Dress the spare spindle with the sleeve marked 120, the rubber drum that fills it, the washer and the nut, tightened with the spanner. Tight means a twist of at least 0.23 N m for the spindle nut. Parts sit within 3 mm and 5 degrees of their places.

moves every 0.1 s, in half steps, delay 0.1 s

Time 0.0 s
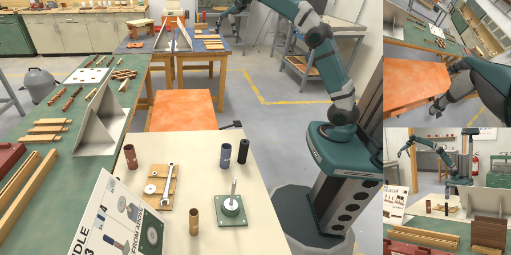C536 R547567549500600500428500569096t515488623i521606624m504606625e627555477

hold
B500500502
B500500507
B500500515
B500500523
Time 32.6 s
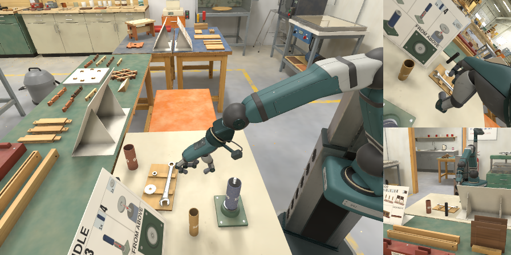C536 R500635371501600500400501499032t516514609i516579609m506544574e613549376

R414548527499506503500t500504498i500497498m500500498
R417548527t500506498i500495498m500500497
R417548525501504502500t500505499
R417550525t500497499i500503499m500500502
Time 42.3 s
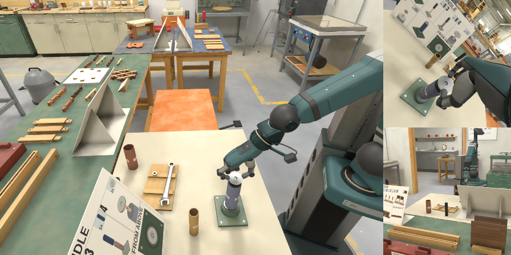C536 R533631362500600500400500491023t516521607i517572608m506545563e641541375

hold
hold
R500502500
R500506500
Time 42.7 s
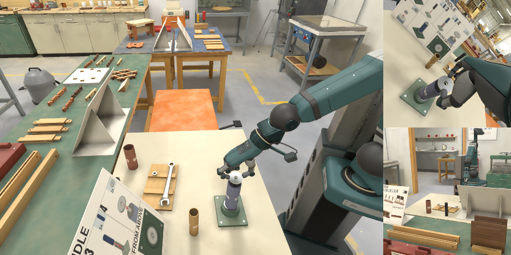C536 R533630362500600500400500491023t516521607i517572608m506545563e641541375

R500508500501500497500
R500510500
R501512502500500500500
R500494500
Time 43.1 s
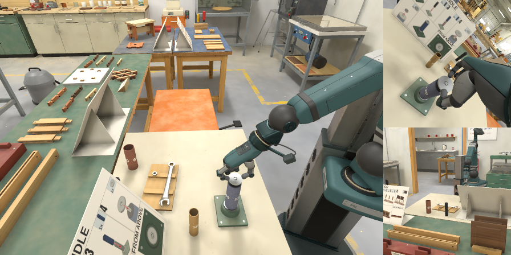C536 R533632362501600500400501491023t516521607i517572608m506545563e640541375

hold
hold
hold
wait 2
R501496502
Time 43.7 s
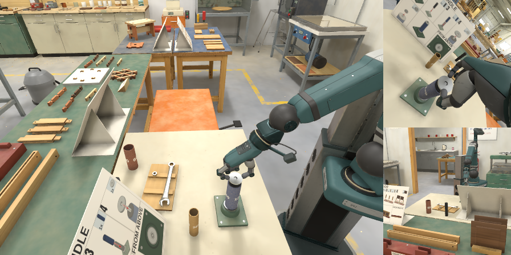C536 R533631362501600500400501491023t516521607i517572608m506545563e641541375

R501494502
R502494499
hold
hold
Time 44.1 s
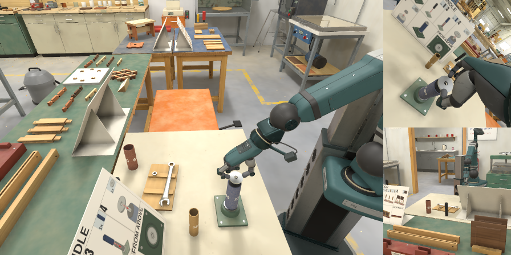C536 R533630362501600500400501491023t516521607i517572608m506545563e641541375

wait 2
R500498500
R500496500
hold
R499504498
R499508498
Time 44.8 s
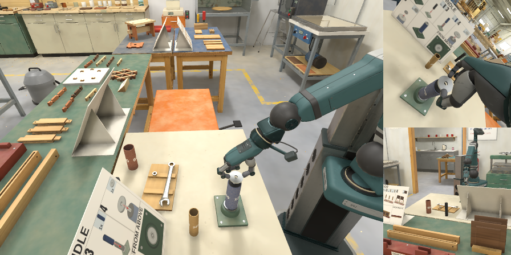C536 R533630362500600500400500491023t516521607i517572608m506545563e642541375

R500510500
R500510500
R500512500
R502514499500500500500
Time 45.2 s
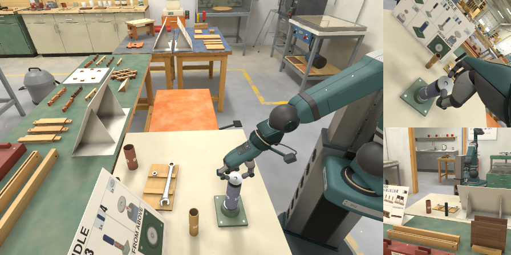C536 R533632362500600500400500491023t516521607i517572608m506545563e640541375

R502512499
R502510499
R502496499
hold
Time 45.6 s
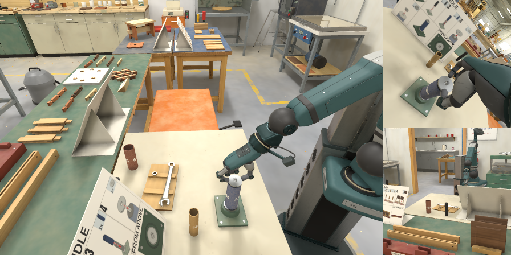C536 R533634362500600500400500491023t515521607i517573608m506545563e640541375

hold
hold
hold
hold
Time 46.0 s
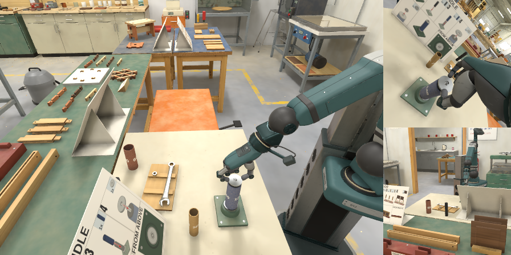C536 R533633362500600500400500491023t515521607i517573608m506545563e640541375

R502488499
R502478499
R502482499501500502500
hold
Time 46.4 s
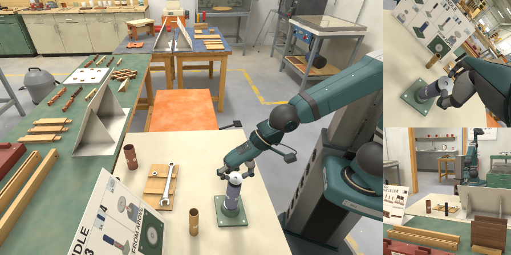C536 R533630362500600500400500491023t516521607i517573608m506545563e641541375

hold
R498498501500500500500
R500498500
hold
hold
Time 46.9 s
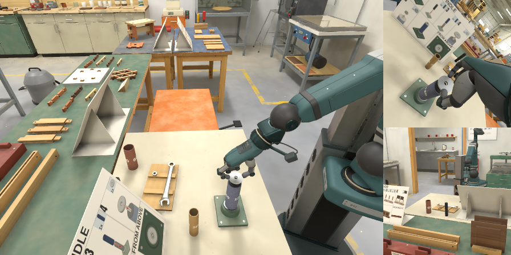C536 R533630362500600500400500491023t516521607i517572608m506545563e642541375

hold
R499496503
R499494503
R501500502
R500508500
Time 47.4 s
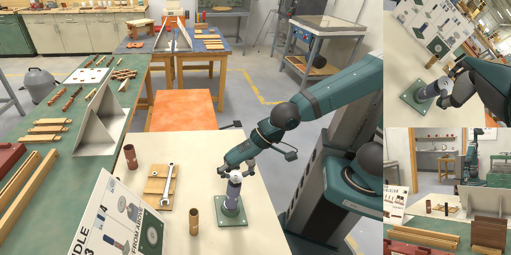C536 R533629362500600500400500491023t516521607i517572608m506545563e642541375

R500510500
R500510500
R500510500
R500512500
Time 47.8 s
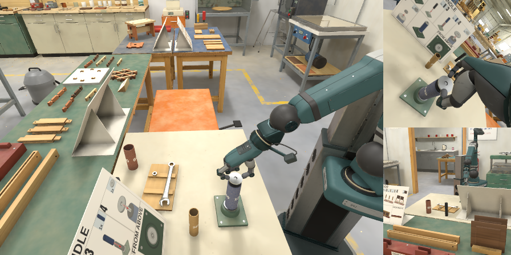C536 R533632362500600500400500491023t516521607i517572608m506545563e641541375

R500510500
R500510500
R500512500
R500510500t501506499i501493498
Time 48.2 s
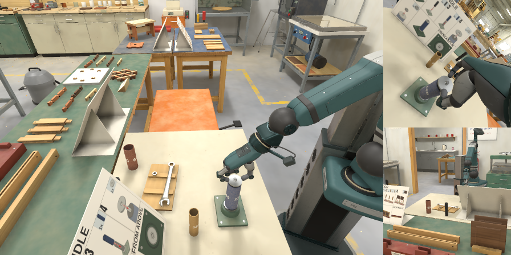C536 R533634362500600500400500491023t516521607i517572608m506545563e639541375

Rt500502499i500498499
Rt500499500i500501500
Rt498497500i500504500
Rt499495501i500506500
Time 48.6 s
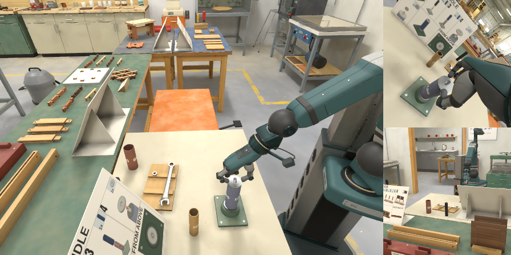C536 R533635362500600500400500491025t516520607i517574608m506545563e639541375

Ri499505500m500499505
Rt501497500m500499506
Rm500500507
Rm500500506
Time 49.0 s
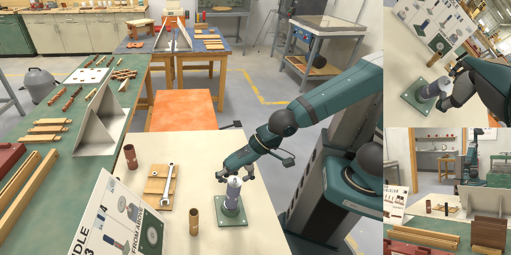C536 R533635362500600500400500491031t516515607i516578608m506544568e639541375

Rm500500505
hold
Rm500500502
hold
R498498501t500505499i500495500
R491478505498504501500
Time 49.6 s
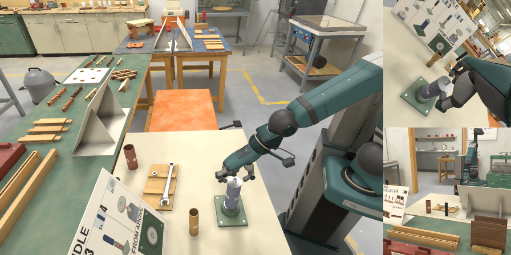C536 R533635362500600500400500491031t516515607i516578608m506544574e639541375

R478458515497508499500i501495500
R451466531496514500500t501504500i501495500
R426492543492522502500
R413516550491524501500i500497500
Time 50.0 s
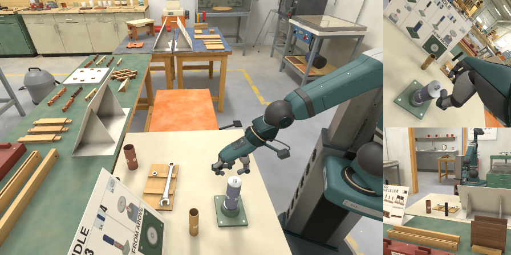C536 R527628366499600498400499497023t516520606i517572608m506544574e637541375

R414528552492524502500t500502500
R416538551490522503500
R418544550490522503500t500499500i500499500
R419546552491520505500t500502499i500497499m500500499
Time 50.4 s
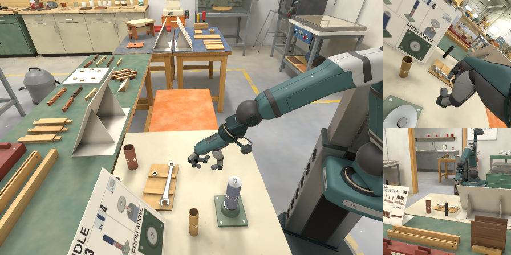C536 R506635377498599490401500517018t517523606i517570608m506544574e615548378

R419546552491520505500t500501500i500499500m500499500
R421548551491520505500i500501500m500500501
R420548549493518504500m500500501
R420548549493518504500
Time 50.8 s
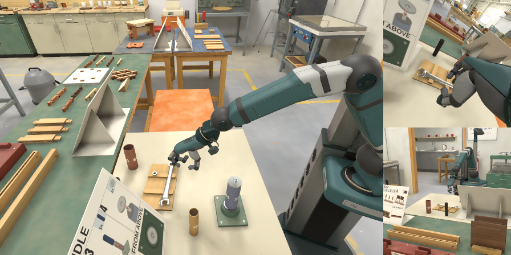C536 R491644385494599485405499530016t517524606i517568607m506543574e602556381

R421550548491518505500
R427550545491516505500
R432550542493514504500
R444546535494512506500
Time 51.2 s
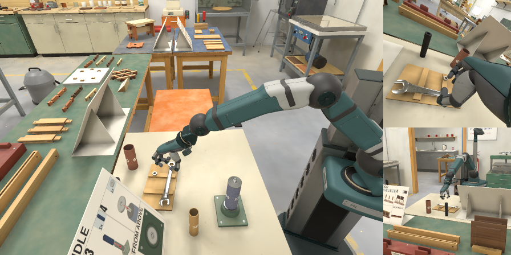C536 R474654395491597480409500542017t517524606i517570607m506544574e587570385

R456540528496510505500
R470534520498506504500
R482528513498504501500
R491516508
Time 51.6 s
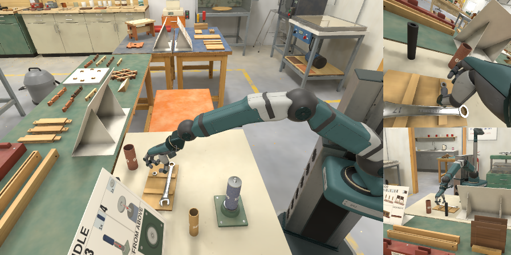C536 R463664401487596477413500549017t517524606i517570607m506544574e578584389

hold
hold
hold
hold
R500510500
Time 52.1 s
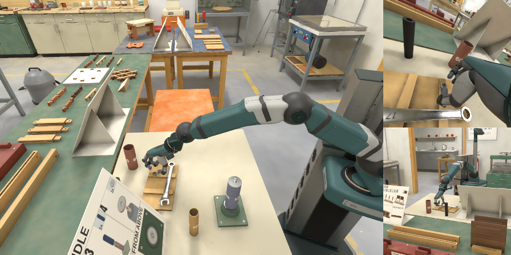C536 R462665402487596477413500549017t517524606i517570607m506544574e577584389

R498518501
R498522501
R498518501
R500510500
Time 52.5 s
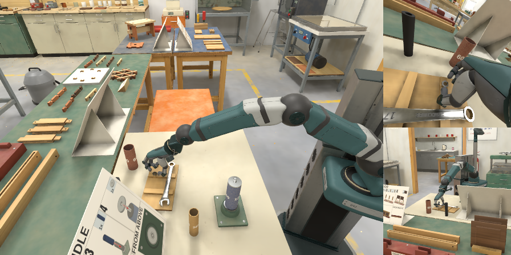C536 R462668402487596477413500549017t517524606i517570607m506544574e576586389

hold
hold
Rt501505500i501495500
hold
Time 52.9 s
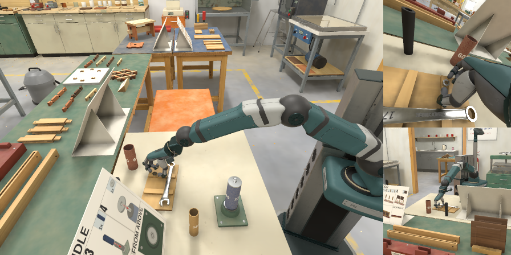C536 R462670402487596477413500549017t517524606i517569607m506544574e576587389

hold
Ri500495500
Rt500501500i500495500
Rt500502500i500495500
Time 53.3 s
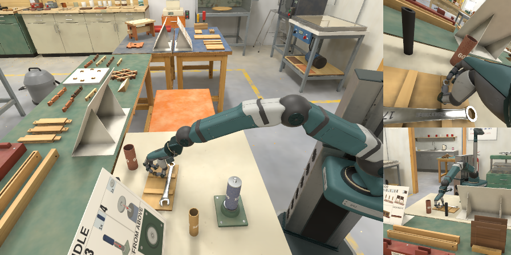C536 R462670402487596477413500549008t518529607i518562608m506544574e576587389

Rt500503500i501495500
Rt500504500i500495500
Rt500500499i500499499
Rt500502498i500498498m500500498
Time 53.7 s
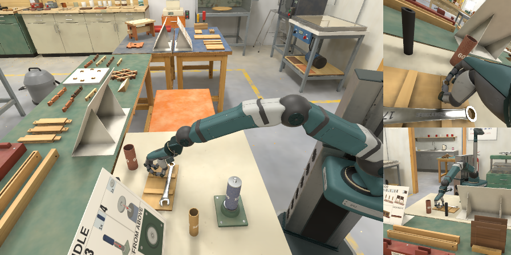C536 R462670402487596477413500549005t517531607i518559609m506544574e576587389

Rt501504497i501496497m500500497
Rm500500497
Rt500505498i501494497m500500497
Ri501493497m500500497
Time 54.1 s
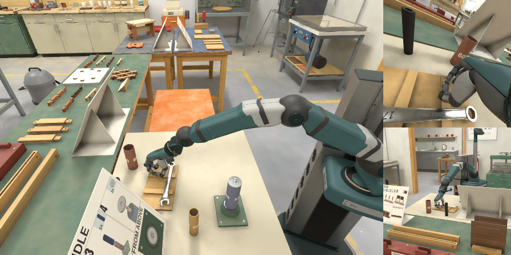C536 R462670402487596477413500549005t518532606i518560608m507544571e576587389

Rm500500497
Rm500500497
hold
R502496499m500500497
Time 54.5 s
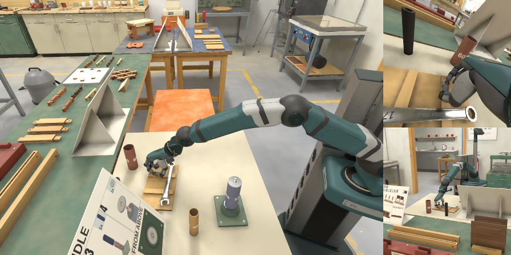C536 R462670402487596477413500549005t518532606i518560608m507544567e576587389

R512478493
R526456485501498502500m500500497
R547442473
R562440464500496500500
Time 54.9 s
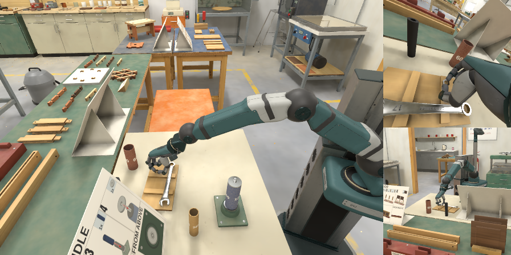C536 R466663400486596477412499548005t518532607i518560608m507544565e579581388

R573442458501494497500m500501498
R577446458501494497500
R578450455499494498500
R579452452499494498500
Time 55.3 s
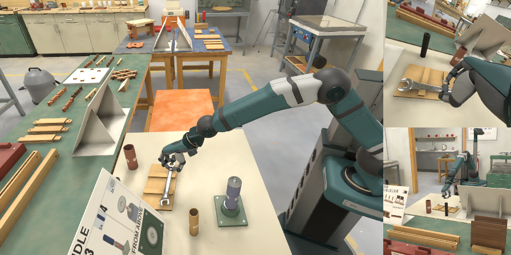C536 R484650390487596476410499545005t518532607i518560608m507545562e596560383

R581454453501494497500
R581454453501492497500
R580454451501492497500
R580454451501492497500
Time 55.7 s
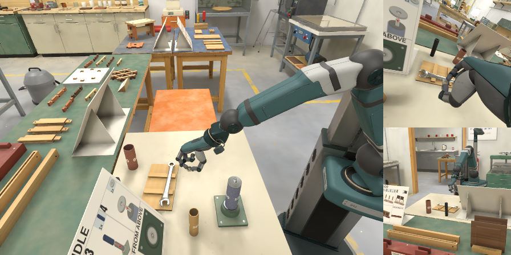C536 R500641381488596476409499540005t518532607i518560608m507545562e609551380

R580456451499490498500
R580458451499490498500
R578462450501490497500
R573466455501490497500
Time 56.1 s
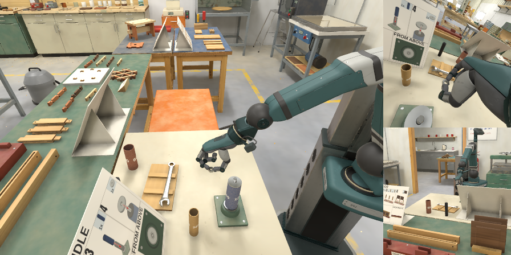C536 R519631370490596476406499533005t518532607i518560608m507545562e632542376

R564476458499492498500
R553486464499492498500
R538500474
R525510483499496498500
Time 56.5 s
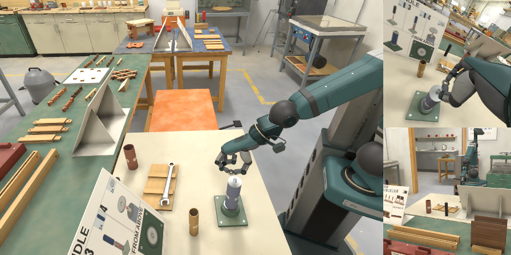C536 R531628363492596475404499528005t518532607i518560608m507545562e644540376

R512510489
R503506494
hold
R500502500
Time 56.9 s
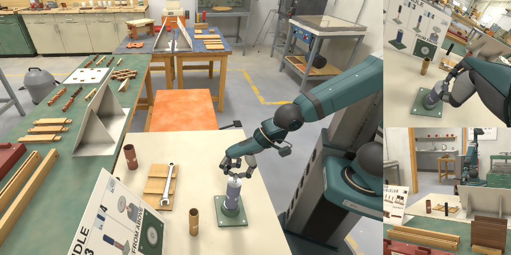C536 R533629362492596475404500527005t518532607i518560608m507545562e645540376

R500502500
hold
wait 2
R500502500
R501506502
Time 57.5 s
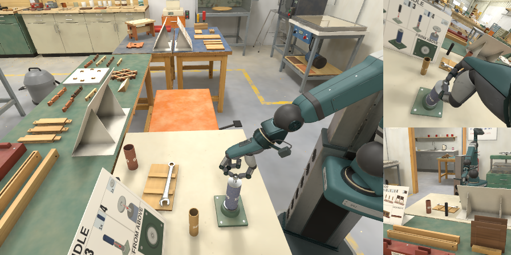C536 R533630362493596475404500527005t518532607i518560608m507545562e644540376

R501510502
R501510502
R500510500
R500512500
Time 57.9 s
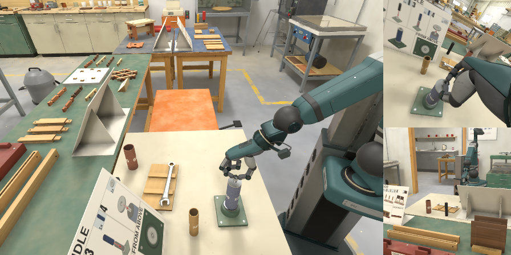C536 R533631362492596475404500527005t518532606i518560608m507545562e643541376

R500508500
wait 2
Rt500503498i501494497
R502502499t500501499i500498499
Rt500499500i500501500
Rt500496501i500503500
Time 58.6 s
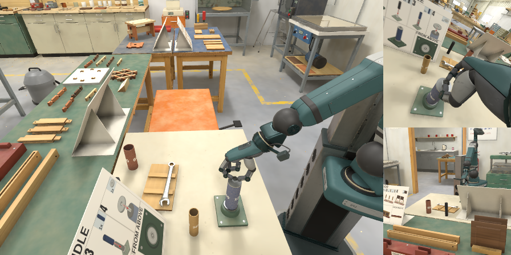C536 R533633362493596475404500527005t518533606i518561608m507545562e643541376

Rt500494502i500505500
Rt498485501i498518499m500499505
Rt497483509i497526512m500499506
Rt498481515i498522516m500500506
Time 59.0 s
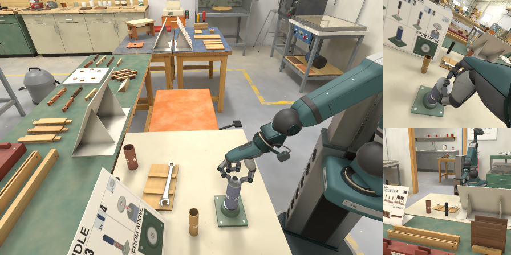C536 R533633362493596475404500527021t517522608i517572609m507544565e643541376

Rt499486513m500500506
Rt500492507m500500506
Ri500499501
hold
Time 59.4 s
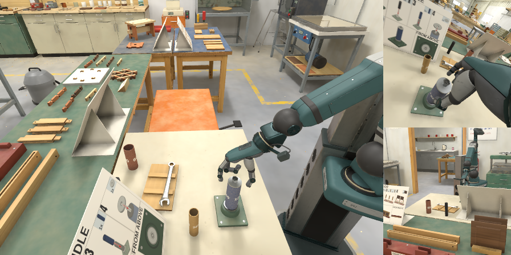C536 R533633362493596475404500527047t515505623i515590624m507544573e643541376

Rt500499501
Rt500499500
R500500500502498499500
R500498500506492499500
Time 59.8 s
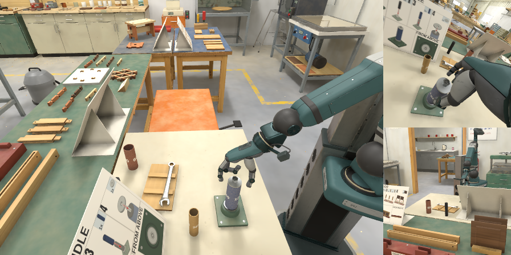C536 R533633362493596475404500527047t516505623i515589624m507544574e643541376

R497496499511486498500
R497494499512484497500
R497494499512484497500
R497494499511484498500
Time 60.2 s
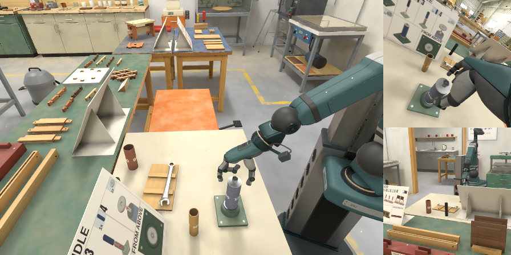C536 R533632362496598482402499517047t515504623i515589624m507544574e642541375

R496494498511484498500
R496494498511484498500
R496496498511484498500
R494496497511484498500
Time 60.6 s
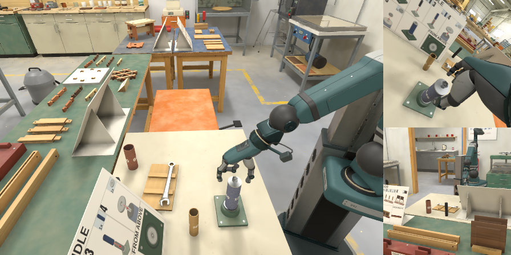C536 R532631362499600490400500505047t515504623i515589624m507544574e641541375

R492494498512484500500
R494496497510484501500
R494496497510486501500
R492496498
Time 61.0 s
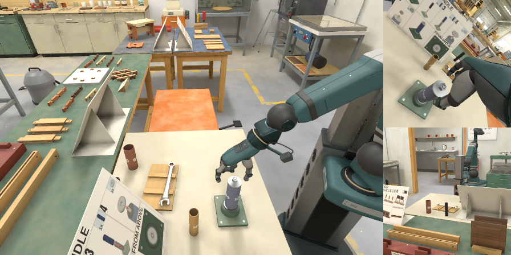C536 R530630362500600500400500492047t515504623i515589624m507544574e639541375

R492498498502496499500
R492500498
R490500499
R490500499
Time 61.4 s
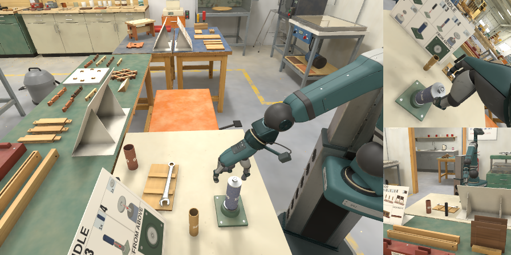C536 R529630362500600501400500491047t515504623i515589624m507544574e638541375

R489500497
R490500490
R488500484498498501500
R487500485
